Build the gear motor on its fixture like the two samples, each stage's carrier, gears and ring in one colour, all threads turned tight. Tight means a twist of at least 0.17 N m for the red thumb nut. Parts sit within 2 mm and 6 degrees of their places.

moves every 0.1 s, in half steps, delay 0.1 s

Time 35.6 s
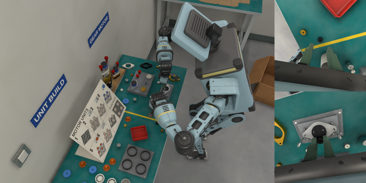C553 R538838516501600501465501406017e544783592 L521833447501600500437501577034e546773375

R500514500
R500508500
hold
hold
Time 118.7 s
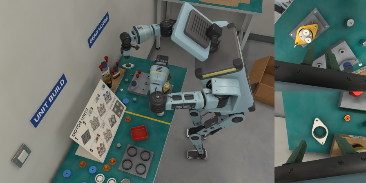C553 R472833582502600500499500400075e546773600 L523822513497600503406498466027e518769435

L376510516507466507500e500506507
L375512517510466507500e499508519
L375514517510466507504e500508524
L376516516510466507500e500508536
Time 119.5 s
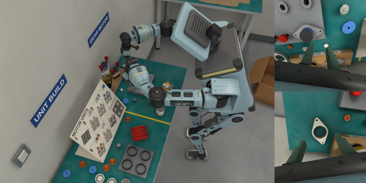C553 R472833582502600500499500400075e546774600 L469828520486598511435499424031e519773451

L454532508505488503500
L478522504502494504500
hold
hold
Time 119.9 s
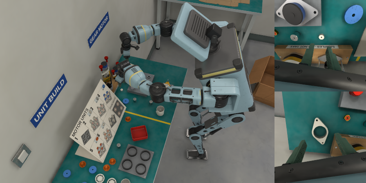C553 R472833582502600500499500400075e546774600 L460833521483598513441501419031e520775456

hold
L497522501
L494546501
L497562501
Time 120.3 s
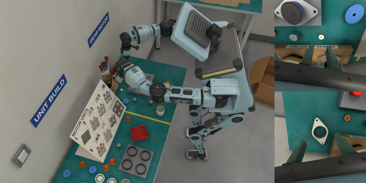C553 R472833582502600500499500400075e546774600 L460837521483598513441500419031e521778457

L500562500
L500552500
L497534501
L500518500
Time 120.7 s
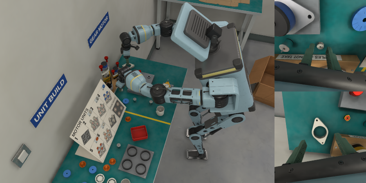C553 R472833582502600500499500400075e546774600 L460849521483598513441500419031e523783460

hold
hold
hold
L500500500500500500482
hold
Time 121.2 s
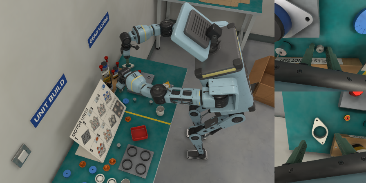C553 R472833582502600500499500400075e546774600 L460850521482598513441500419031e523784460

hold
hold
L500496500
L500478500
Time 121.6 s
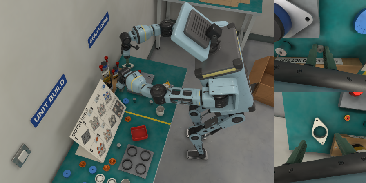C553 R472833582502600500499500400075e546774600 L460850521483598513441500419017e523784460

L499456502
L500428500e489458488
L507412500500504500500e487450477
L536416497497522498500
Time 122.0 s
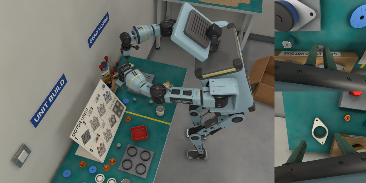C553 R472833582502600500499500400075e546774600 L460838521482598513441500419017e520776456

L573436496493544496500
L595456494493560496500
L608474493492568494500e494488445
L614486492493570496500e496492452
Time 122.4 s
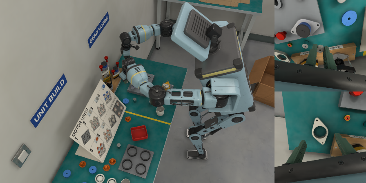C553 R472833582502600500499500400075e546774600 L476825520489598514417499445017e518771444

L617490494494572494500e499498458
L617494494497572493500e500504468
L617496494499572494500e501504474
L615496493502572494500e501508477
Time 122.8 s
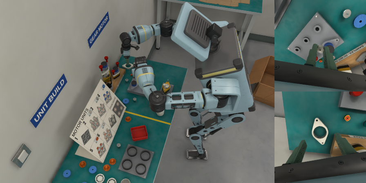C553 R472833582502600500499500400075e546774600 L502823519499599514400500495017e518771435

L617496494503574495500e501510484
L612498495503570495500e501510491
L609500496506568494500e501510498
L602506496508562496500
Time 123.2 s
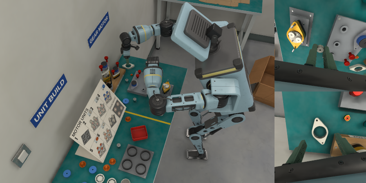C553 R472833582502600500499500400075e546774600 L527822517510598514412502547017e518773433

L590512495508554496500
L564518497507540497500
L537522498504524498500
L517516500
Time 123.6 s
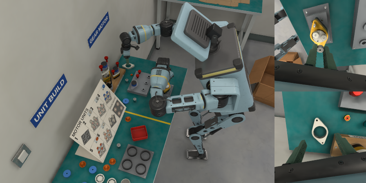C553 R472833582502600500499500400075e546774600 L543824516517597515434500575017e519778434

hold
L500500500500500500500
hold
L500502500
L497514501
L497524501
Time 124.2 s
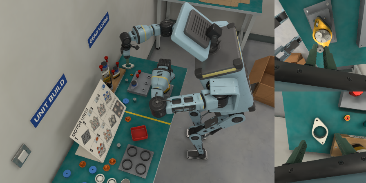C553 R472833582502600500499500400075e546774600 L545826516518597514436501577017e519779434

L497524501
L498520499
L498516499
L500514500
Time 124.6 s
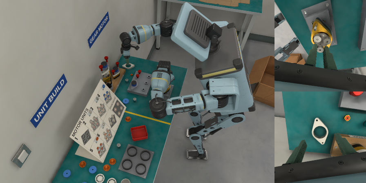C553 R472833582502600500499500400075e546774600 L544831516518597514436501577017e519781433

L500508500
hold
L500500500
hold
L500500500500500500510
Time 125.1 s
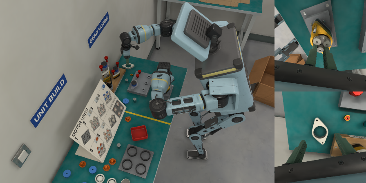C553 R472833582502600500499500400075e546774600 L544833516518597514436501577017e519782433

L500500500500500500506
hold
hold
R500504500 L500496500
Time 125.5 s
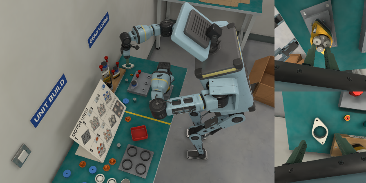C553 R472833582502600500499500400075e546774600 L544833516518597514436501577023e519782433

R499522502 L500476500
R498544503 L498456496
R498558503 L486444474499500502503
R499562502 L472440445497500505505e499454451
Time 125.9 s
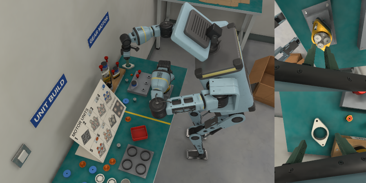C553 R472840583502600500499500400075e546778598 L544826515518597514436501577023e519777431

R498552499 L459460417494500506500e506460427
R498536499 L452482400493500507503
R500518500 L446498391493500507500
L444504393493500507503
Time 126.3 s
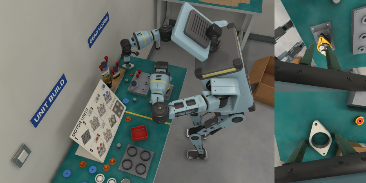C553 R472850583502600500499500400075e546782596 L534819497513599510436500577031e522772412

L444508393492500509500
L446508394492500509503e543488411
L446508391493500507500
L446510394493500507500
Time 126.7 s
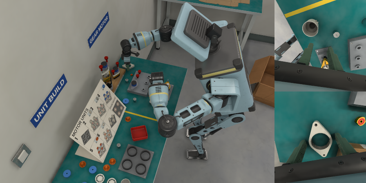C553 R472850583502600500499500400075e546782596 L522820473507600505436500577037e532770392

L449518401493500507500
L455524412493500507503
L470530441
L484532470498500503500
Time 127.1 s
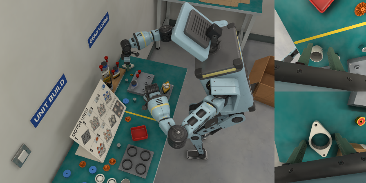C553 R472850583502600500499500400075e546782596 L512825452502600501436501577040e541771381

L494520491
hold
L500500500
L500500500
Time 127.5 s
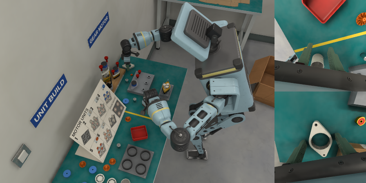C553 R472850583502600500499500400075e546782596 L510828450501600500436500577040e542772380

R500500500500500500476
hold
hold
hold
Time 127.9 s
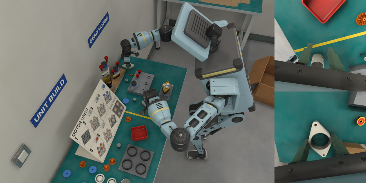C553 R472850583502600500499500400056e546782596 L510828450501600500436501577040e542772380

R500496500
R500478500
R500454500e503472514
R500426500e503460517
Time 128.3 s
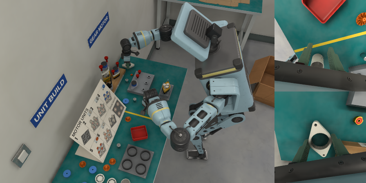C553 R472845583501600500499500400055e546779598 L510828450501600500436501577040e541772380

R505406496500498500500e503452521
R526410476500488500500
R548428453500476500500
R567454436500466500500
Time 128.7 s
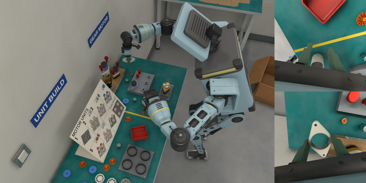C553 R477827578501600501508501400055e549771605 L510828450501600500436501577040e541772380

R576474426498460499500
R581488422499460497500e514494522
R584494419501458498500e510494514
R584496419498458499500e504500505
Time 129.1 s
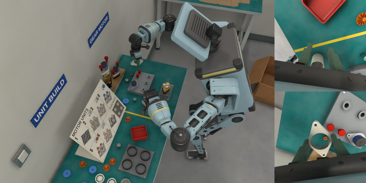C553 R495823561501600501538501408055e552769611 L510828450501600500436500577040e542772380

R584498419498458499500e500504500
R582498418498458499500e492502490
R582498418499460497500
R581496419498460499500
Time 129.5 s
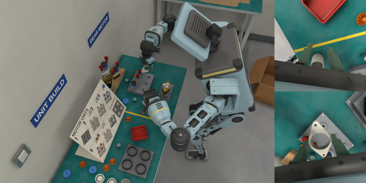C553 R513822543501600501565500424055e551769609 L510828450501600500436501577040e541773380

R584498419498458499500
R581498422500460500500
R575500425500462500500
R571506430498464499500e476500450
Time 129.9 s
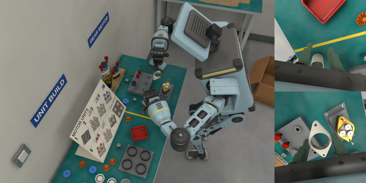C553 R530821526501600501585500447055e546771600 L510828450501600500436501577040e541772380

R564512437499468497500
R548518453500476500500
R529522471500486500500
R513514487498494499500
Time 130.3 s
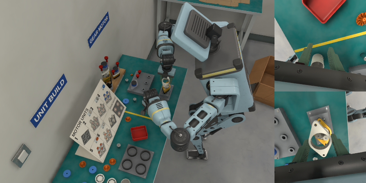C553 R541825515501600501593499464055e542772591 L510828450501600500436501577040e541772380

hold
hold
hold
R497508501
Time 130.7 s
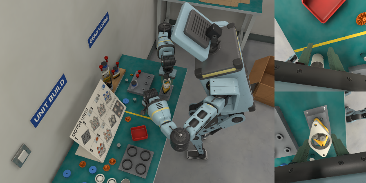C553 R542825515501600500593499464055e542773591 L510828450501600500436501577040e541772380

R497516501500498500500
R497520501
R500520500
R500520500
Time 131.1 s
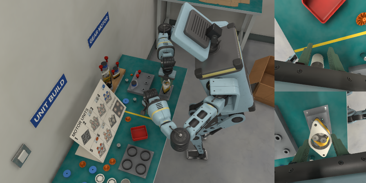C553 R541829515502600500594499465055e543775591 L510828450501600500436501577040e541772380

R500522500
R500522500
R500518500
R500510500
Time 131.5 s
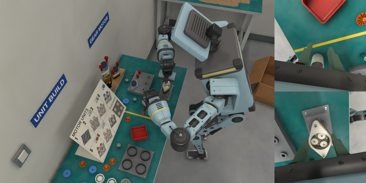C553 R541834515501600500594499465055e543778591 L510828450501600500436501577040e541772380

hold
hold
R500502500500502500510
hold
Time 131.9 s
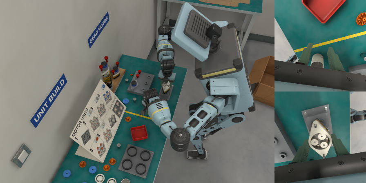C553 R541834515502600500593498464065e543778591 L510828450501600500436501577040e541772380

hold
hold
R500486500
R500464500
R491442503
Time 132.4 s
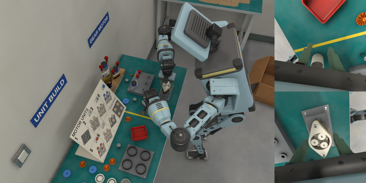C553 R541832515502600500593499464065e543776592 L510828450501600500436501577040e541772380

R471428507
R441438513500500500497e499456504
R410470519
R388498523500498500495
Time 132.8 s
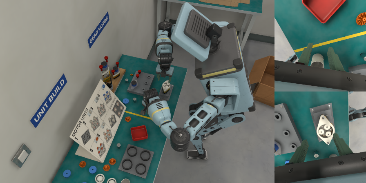C553 R532819517501600500593499464062e543768593 L510828450501600500436500577040e542772380

R384514526
R384520526
R383522523
R386524522500500500496e488502463
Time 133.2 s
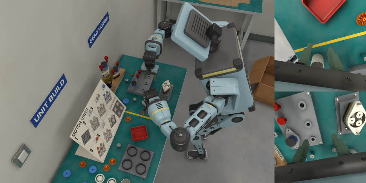C553 R506822523502600500594498465060e541770589 L510828450501600500436501577040e541772380

R396528522e487502458
R416532518e489508459
R443536513
R472526505
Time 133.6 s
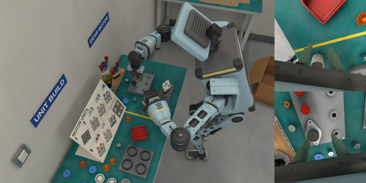C553 R485829528502600500594498465056e539772581 L510828450501600500436501577040e541772380

R490514501
hold
hold
R500500500
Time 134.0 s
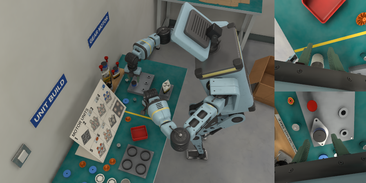C553 R483831528502600500594499465056e539773580 L510828450501600500436500577040e541772380

R499512502
R497532501
R497544501
R500540500
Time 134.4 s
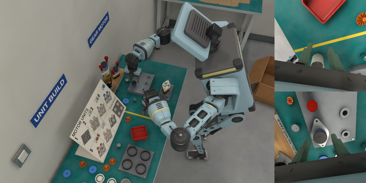C553 R483835528502600500594499465056e539776579 L510828450501600500436501577040e541772380

R500526500
R500512500
hold
hold
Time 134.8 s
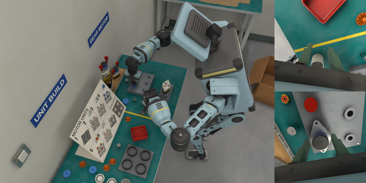C553 R483840528501600500594499465056e539778579 L510828450501600500436501577040e541772380

hold
R500500500500502500478
hold
hold
hold
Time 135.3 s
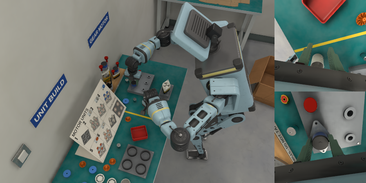C553 R483840528501600500593499464040e539778579 L510828450501600500436501577040e541772380

R500488500
R500468500500500500494
R506444499
R518422498e499458519
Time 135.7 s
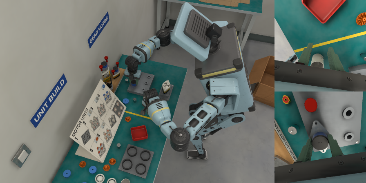C553 R483835528501600500593499464040e539775580 L510828450501600500436501577040e541772380

R543422490e503456528
R576442484500498500500
R597464481
R605478479
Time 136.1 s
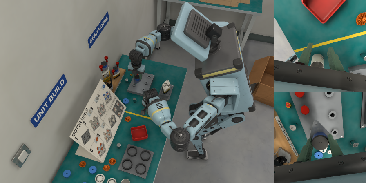C553 R495821525501600500594499465040e541768588 L510828450501600500436500577040e542772380

R608482476e508494524
R609486474e507492519
R608490476e504496512
R604492478500500500500e502498504 Le497492501
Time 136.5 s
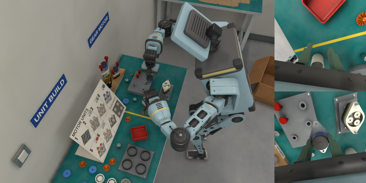C553 R519817520501600500594499465040e543767593 L510828450501600500436500577040e541772380

R598502479e499504497
R587514481e498510489
R563528485
R530536491
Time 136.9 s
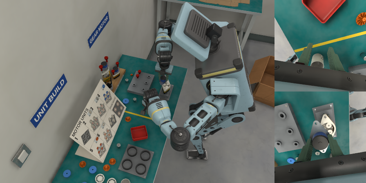C553 R539819516501600500594499465040e542769592 L510828450501600500436500577040e541771380

R509530497
hold
hold
hold
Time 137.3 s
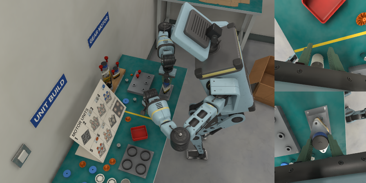C553 R541824515501600500594499465040e542772592 L510828450501600500436501577040e541771380

hold
R498508499
R498516499
R500516500
